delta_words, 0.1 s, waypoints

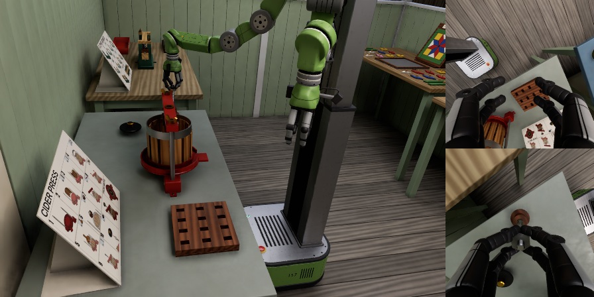R -232 610 1751, -1 100 0, 94 1 -33, 0, tips 20 -6 145, 18 9 147, -18 11 145, -18 -7 147. L 229 409 836, 0 100 0, -36 0 -93, 49, tips 19 33 147, 18 -32 147, -18 -33 147, -18 33 147. Base. Camera 765, 3 48 88, 100 -6 0

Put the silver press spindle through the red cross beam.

R right 4 up 29 near 17 tipaway 0t499516491i500471483m500475487r500532480 L right 1 up 1 tipaway 0 open 1t500500500i500499500m500499500r500500500 B500500500
